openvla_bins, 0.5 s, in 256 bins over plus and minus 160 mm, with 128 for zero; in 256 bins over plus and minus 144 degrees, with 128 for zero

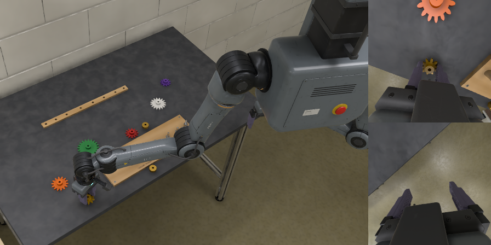R 325 3 1900, -11 64 76, 97 -11 23, 94. L -358 275 1673, -11 64 76, 54 -60 59, 34. Base. Camera 2342, 11 -65 -76

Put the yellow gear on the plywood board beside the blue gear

128 128 128 128 128 128 255 128 128 128 128 128 128 0 128 128 128
